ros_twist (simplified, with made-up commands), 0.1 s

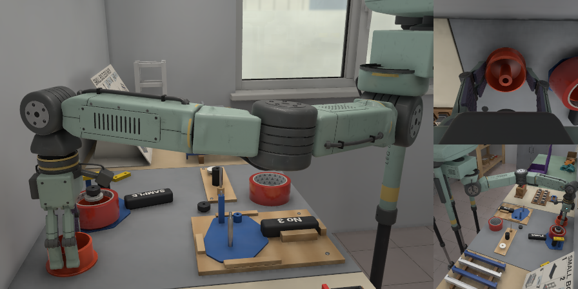R 868 104 33, 0 0 -100, 0 -100 0, 73. Base. Camera 690 731 406, -13 -95 -30, -99 14 -1

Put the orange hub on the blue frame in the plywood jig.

twist: {linear: {x: -0.013, y: 0.000, z: 0.057}, angular: {x: 0.00, y: 0.00, z: 0.00}}
gripper: {position: 0.064}
cmd_vel: {linear: {x: 0.000, y: 0.000}, angular: {z: 0.00}}
